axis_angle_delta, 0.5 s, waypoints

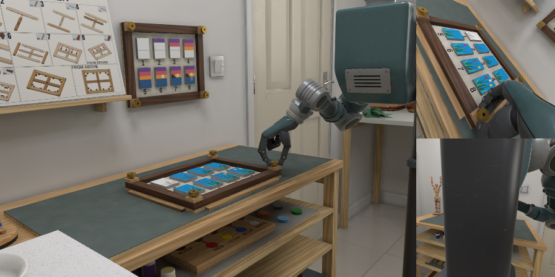R 311 73 64, 0 1 -100, 87 48 0, 18, tips 15 31 124, 24 64 125, 5 63 125, -10 43 56, -22 42 51. Base. Camera -330 1006 357, 69 -70 -19, -72 -70 -4

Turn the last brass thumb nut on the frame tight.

position: 0.1 0.0 0.0; rotation: -0.12 -0.12 -0.99 3.7; gripper: 0.3; thumb: 0.2 1.1 -0.3; index: -0.1 -0.6 -0.2; middle: 0.0 -0.5 -0.2; ring: 0.0 0.0 0.0; little: 0.0 0.0 0.0
base: 0.0 0.0 0.0
